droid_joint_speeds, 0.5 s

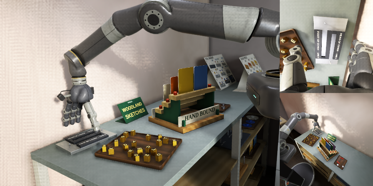R joints -4 71 -29 50 9 76 -14, 792 -95 968, 0 0 -100, 89 -46 0, 152, tips 0 -92 176, 30 91 178, 0 90 178, -30 90 178. Torso joints 900. Base. Camera 293 763 1297, 27 -94 -21, -96 -26 -5

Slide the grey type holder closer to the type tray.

[0.08, 0.17, 0.03, -0.12, 0.04, -0.08, 0.05, 0.05, 0.000, 0.019, 0.000, 0.000, -0.019, 0.000, 0.000, -0.020, 0.001, 0.000, -0.020, 0.001, 0.000, 0.000, 0.000, 0.000]
